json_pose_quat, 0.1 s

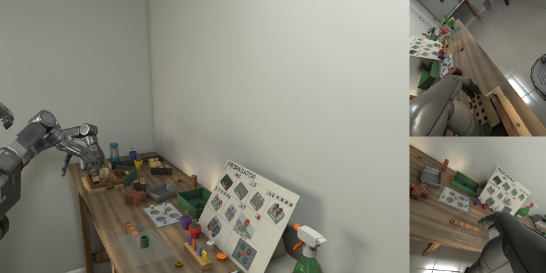R 437 -138 264, 0 0 -100, 99 10 0, 96, tips 15 -12 123, 21 106 124, 4 106 125, -13 107 122, -28 104 102. L 372 349 93, 3 1 -100, -39 92 0, 54, tips 15 -10 124, 24 -80 125, 6 -80 125, -10 -43 56, -22 -41 51. Base. Camera 803 -1408 713, 8 97 -25, 100 -8 -1
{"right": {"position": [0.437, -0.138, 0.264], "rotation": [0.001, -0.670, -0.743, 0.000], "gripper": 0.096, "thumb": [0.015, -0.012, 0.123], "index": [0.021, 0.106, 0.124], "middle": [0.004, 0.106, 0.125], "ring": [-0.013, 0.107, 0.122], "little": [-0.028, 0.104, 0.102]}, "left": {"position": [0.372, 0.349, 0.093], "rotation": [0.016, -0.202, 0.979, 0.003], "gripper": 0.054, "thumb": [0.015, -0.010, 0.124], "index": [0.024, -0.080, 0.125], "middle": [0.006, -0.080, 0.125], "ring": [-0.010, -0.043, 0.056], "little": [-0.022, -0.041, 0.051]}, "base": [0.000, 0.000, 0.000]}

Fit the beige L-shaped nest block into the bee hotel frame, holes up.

{"right": {"rotation": [0.001, -0.670, -0.743, -0.001]}, "left": {"position": [0.374, 0.349, 0.087], "rotation": [0.015, -0.201, 0.979, 0.003], "gripper": 0.040, "thumb": [0.015, -0.023, 0.123], "index": [0.023, -0.075, 0.125], "middle": [0.006, -0.072, 0.123], "ring": [-0.010, -0.043, 0.055], "little": [-0.021, -0.041, 0.052]}}
